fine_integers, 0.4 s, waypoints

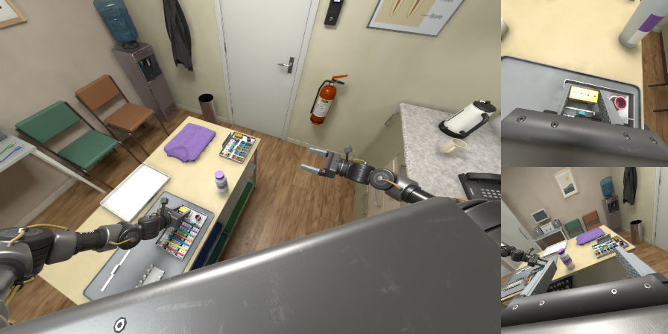R 479 -378 298, 69 71 -16, 70 -70 -15, 110. L 493 232 57, 51 -40 -76, -62 -78 0, 50. Base. Camera 119 -19 882, 54 -15 -83, -26 -96 0
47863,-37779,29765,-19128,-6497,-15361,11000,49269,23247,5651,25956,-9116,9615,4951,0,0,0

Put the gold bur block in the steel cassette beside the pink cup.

47849,-37765,29780,-19129,-6501,-15365,11000,49329,23094,4935,26099,-9169,9385,3952,-2,1,1
